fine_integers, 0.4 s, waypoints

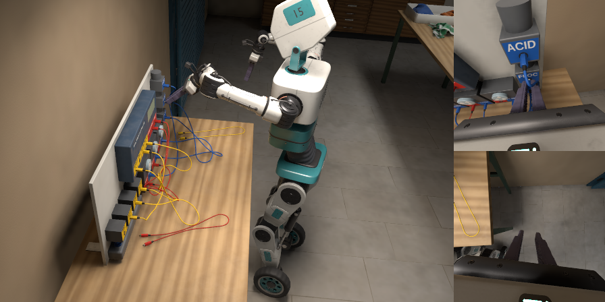R 414 -439 191, 25 3 -97, 10 -100 0, 32. L 651 77 241, 72 21 -67, 28 -96 0, 11. Base. Camera -196 1679 1274, 25 -76 -59, -93 -35 6
41442,-43947,19138,-31004,-1545,-3899,3203,65075,7660,24095,-27352,-3951,-12262,1080,0,0,0

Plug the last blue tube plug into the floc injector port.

41507,-43904,19125,-30983,-1510,-3784,3203,67392,8999,24397,-26863,-4063,-12900,44,11,1,0
